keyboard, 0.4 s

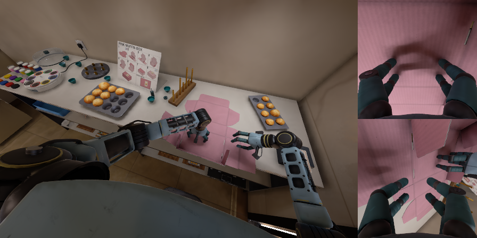R 322 611 279, -51 78 37, -74 -61 27, 35, tips 18 -25 131, 19 26 131, -19 25 131, -19 -26 131. L 117 675 342, 3 100 7, -94 1 35, 81, tips 19 49 130, 19 -49 131, -19 -48 131, -19 48 131. Base. Head 18 55. Camera 692, 0 82 57, 100 0 0

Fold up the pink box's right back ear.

R> d26 f14 w29 k1 l2 x1 thumb 0 -2 1 index 0 1 1 middle 0 2 1 ring 0 -1 1 L> z3 index 0 0 -1
